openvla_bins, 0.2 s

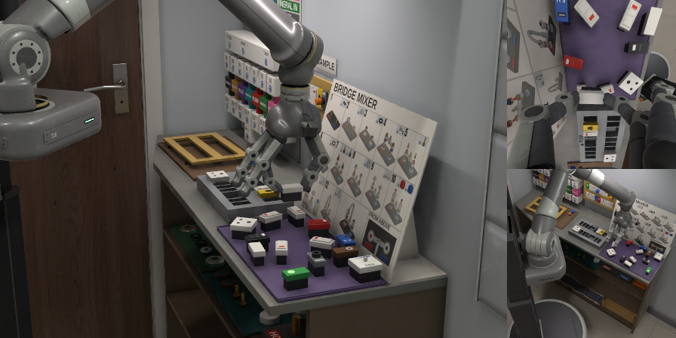R 78 29 1655, -3 96 29, -96 6 -28, 38, tips 0 -32 175, 30 108 170, 0 29 177, -30 108 169. Base. Camera 633, 0 -95 -30

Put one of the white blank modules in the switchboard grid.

115 117 164 128 125 128 39 128 126 129 128 128 128 128 130 129 128 124 131 128 128 128
